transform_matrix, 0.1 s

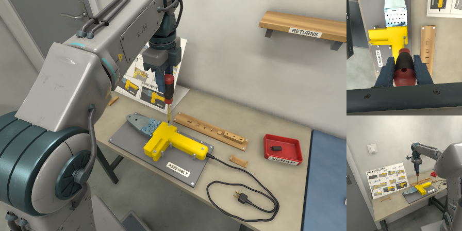R 487 116 232, 0 0 -100, 97 23 0, 31. Camera 192 -193 567, 49 46 -74, 67 -74 -3
matrix: -0.234 0.972 -0.005 0.487 0.972 0.234 0.000 0.116 0.002 -0.004 -1.000 0.232; gripper: 0.031

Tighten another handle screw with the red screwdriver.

matrix: -0.714 0.700 -0.004 0.486 0.700 0.714 -0.002 0.116 0.002 -0.004 -1.000 0.232; gripper: 0.022
